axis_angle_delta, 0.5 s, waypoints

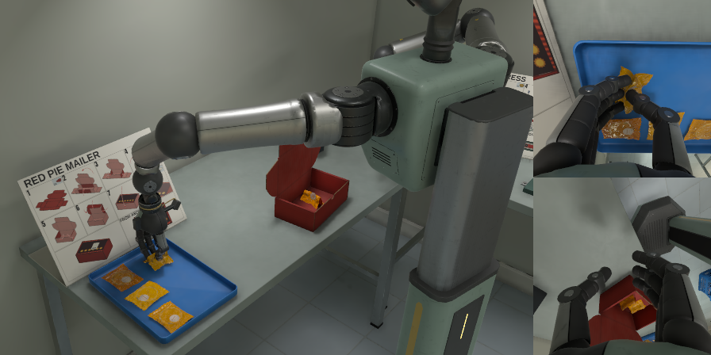R 419 -255 134, -13 10 -99, -97 21 15, 30, tips 0 -25 145, 23 23 147, 0 23 146, -23 23 147. L 465 525 37, 0 -1 -100, -99 -14 0, 1, tips 0 14 144, 23 3 145, 0 -4 147, -23 -1 145. Base. Camera -718 1028 1051, 69 -51 -52, -58 -81 2

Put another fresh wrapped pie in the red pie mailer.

right position: -0.1 0.0 0.0; thumb: 0.0 -0.1 0.0; middle: 0.0 0.0 0.0; ring: 0.0 0.0 0.0
left position: -2.5 -7.9 5.3; rotation: 0.23 -0.10 -0.97 8.2; gripper: 0.0; thumb: 0.0 -0.8 -0.3; index: 0.0 0.2 -0.1; middle: 0.0 0.7 -0.3; ring: 0.0 0.2 -0.1
base: 0.0 0.0 0.0
